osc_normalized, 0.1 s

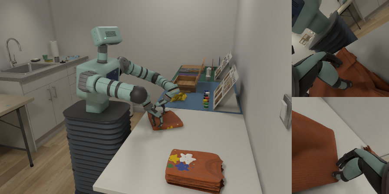R 410 -34 32, 0 -1 -100, 97 -25 0, 18, tips 12 24 105, 18 54 105, 3 55 105. L 382 139 28, 0 0 -100, 90 43 0, 52, tips 13 -7 105, 18 -72 105, 3 -72 105. Base. Camera 707 -1239 690, -27 90 -35, 96 28 -3

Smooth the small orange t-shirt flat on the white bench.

[0.003, -0.002, -0.008, 0.000, 0.000, 0.000, 0.55, 0.000, 0.000, 0.000, 0.000, 0.000, 0.000, 0.000, 0.000, 0.000, 0.002, -0.003, -0.002, 0.000, 0.000, 0.000, -0.31, 0.000, 0.000, 0.000, 0.000, 0.000, 0.000, 0.000, 0.000, 0.000, 0.000, 0.000, 0.000]
